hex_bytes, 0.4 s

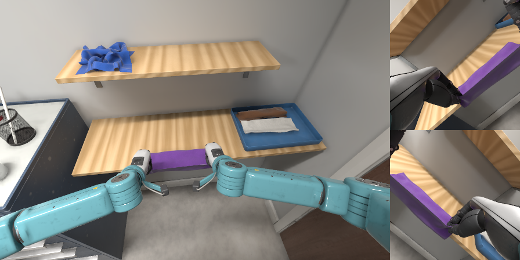R 55 551 350, -3 96 26, -12 -26 96, 0, tips 13 42 124, 22 48 125, 3 49 126. L -163 550 322, -3 96 27, 12 27 -96, 0, tips 10 -42 124, 20 -46 124, 6 -52 127. Base. Camera 614, 0 74 68, 100 0 0

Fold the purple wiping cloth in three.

7F7921833B6480B808FEF80080080080080080080080080080D6FF83448A7EF80CFE9800800800800800800800800800800800800
